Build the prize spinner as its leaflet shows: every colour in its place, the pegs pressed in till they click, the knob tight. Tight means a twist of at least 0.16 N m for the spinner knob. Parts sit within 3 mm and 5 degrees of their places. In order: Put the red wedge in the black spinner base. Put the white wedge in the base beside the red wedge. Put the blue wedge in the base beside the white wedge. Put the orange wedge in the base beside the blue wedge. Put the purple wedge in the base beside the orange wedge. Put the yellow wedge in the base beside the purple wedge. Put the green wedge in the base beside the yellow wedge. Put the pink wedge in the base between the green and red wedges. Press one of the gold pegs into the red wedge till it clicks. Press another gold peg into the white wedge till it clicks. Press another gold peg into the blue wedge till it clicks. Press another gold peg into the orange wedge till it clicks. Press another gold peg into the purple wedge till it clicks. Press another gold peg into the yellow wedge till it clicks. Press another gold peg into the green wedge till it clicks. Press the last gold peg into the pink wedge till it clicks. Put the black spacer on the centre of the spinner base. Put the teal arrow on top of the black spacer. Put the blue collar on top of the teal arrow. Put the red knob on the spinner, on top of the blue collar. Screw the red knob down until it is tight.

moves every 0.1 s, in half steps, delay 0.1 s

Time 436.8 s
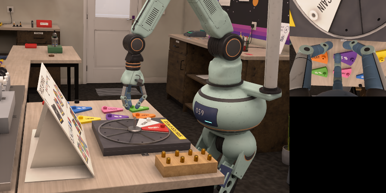C515 R494597603500600499402500518027t500479646i519511647m482511647e539465624

R396500568501480502500
R395504566501480502500
R395508566501480502500
R396510568501480502500
R396512568501480502500
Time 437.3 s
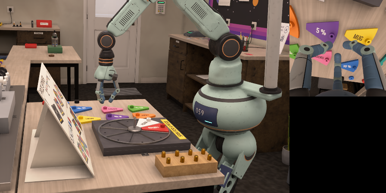C515 R462597624500600500400500498027t500479646i519511647m482511647e525476632

R395514566499480503500
R397520565499480503500
R404524561501484502500
R424522548501490502500
R447516532
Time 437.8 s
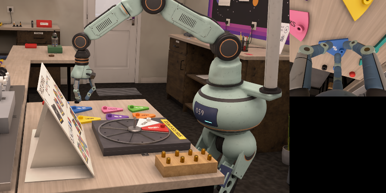C515 R434601642500600500402500480027t500479646i519511647m482511647e510496642

R472508516501498502500
R491504505
hold
hold
hold
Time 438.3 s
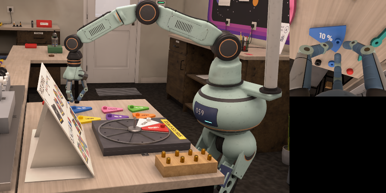C515 R427604646500600500403500478027t500479646i519511647m482511647e506505644

R500514500
R499530498
R499536498
R500534500t500504500i495497500m504498500
R500524500
